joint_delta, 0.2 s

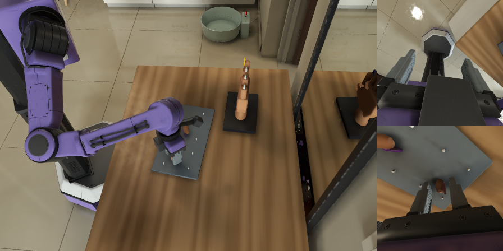R joints 142 132 49 112 14 130 -66, 293 -566 870, 0 0 -100, 13 -99 0, 36. L joints 152 14 58 90 1 -104 88, 423 26 1209, 0 0 -100, 0 -100 0, 94. Torso joints 755. Base. Camera 179 -1066 1716, 19 56 -81, 91 -40 -6

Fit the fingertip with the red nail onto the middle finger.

R502502502497503499497464 B500500500
